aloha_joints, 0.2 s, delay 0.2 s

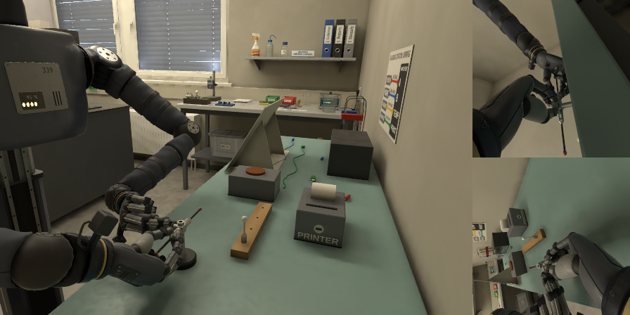R joints 55 47 -84 91 133 -23 51, 532 -45 929, -15 99 0, 70 11 -71, 4, tips 14 36 124, 24 54 125, 6 57 124, -10 43 56, -22 42 51. L joints 50 24 -109 105 -64 -74 38, 494 -16 929, 99 16 -1, -16 94 -30, 6, tips 14 -34 125, 24 -56 126, 6 -54 125, -10 -40 66, -21 -39 59. Torso joints 735. Camera 853 -439 1244, -41 86 -29, 90 44 2
[0.866, 0.425, -1.897, 1.834, -1.123, -1.296, 0.658, 0.07, 0.014, -0.034, 0.125, 0.024, -0.056, 0.126, 0.006, -0.054, 0.125, -0.010, -0.040, 0.066, -0.021, -0.039, 0.059, 0.959, 0.818, -1.460, 1.597, 2.328, -0.395, 0.897, 0.04, 0.014, 0.036, 0.124, 0.024, 0.054, 0.125, 0.006, 0.057, 0.124, -0.010, 0.043, 0.056, -0.022, 0.042, 0.051, 0.735]

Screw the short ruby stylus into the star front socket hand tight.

[1.107, 0.364, -1.948, 2.012, -0.372, -1.339, -0.235, 0.00, 0.016, -0.050, 0.120, 0.022, -0.047, 0.123, 0.006, -0.048, 0.122, -0.010, -0.040, 0.060, -0.020, -0.040, 0.054, 0.955, 0.817, -1.457, 1.591, 2.330, -0.400, 0.892, 0.00, 0.013, 0.050, 0.119, 0.022, 0.048, 0.123, 0.005, 0.053, 0.122, -0.010, 0.043, 0.055, -0.022, 0.042, 0.051, 0.734]
